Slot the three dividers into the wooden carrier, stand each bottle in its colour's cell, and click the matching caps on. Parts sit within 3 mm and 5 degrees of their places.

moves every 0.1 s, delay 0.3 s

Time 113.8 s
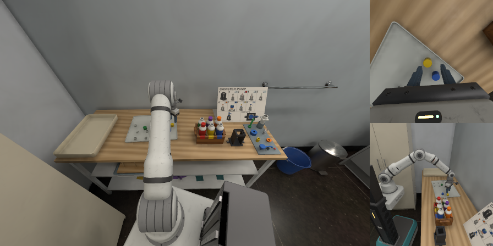C543 R473668441501600500575500433047e477560362 E428543

hold
R501499500
hold
hold
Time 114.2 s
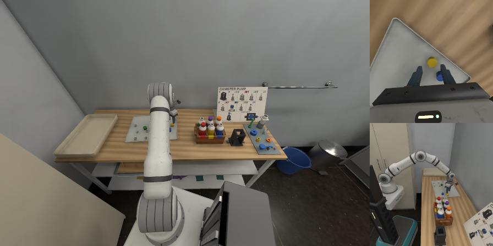C543 R471670442501600501574500433047e476561363 E428543

hold
R501506500
R502514500
R502524500499500500500
R502528500
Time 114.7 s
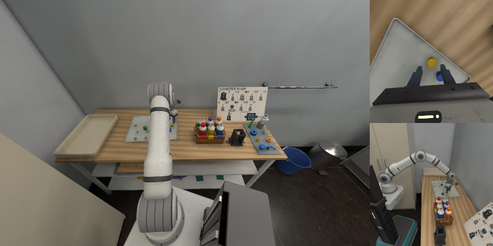C543 R472670442501600501574500433047e477561363 E428543

R501524500
R501516500
hold
R500502500
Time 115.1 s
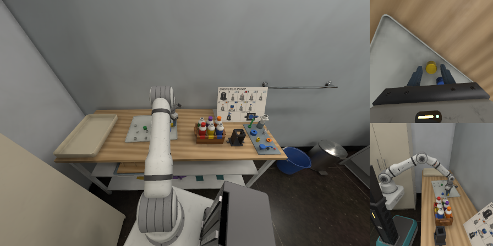C543 R473680442501600500574499433047e477567366 E428543

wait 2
R500500500500500500460
R500500500500500500460
R500500500500500500460
R500500500500500500460
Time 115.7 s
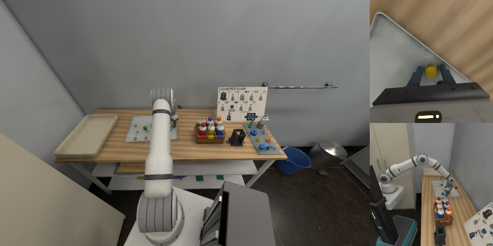C543 R473682442501600500574500433047e477568366 E428543

hold
hold
R500496500
R500490499
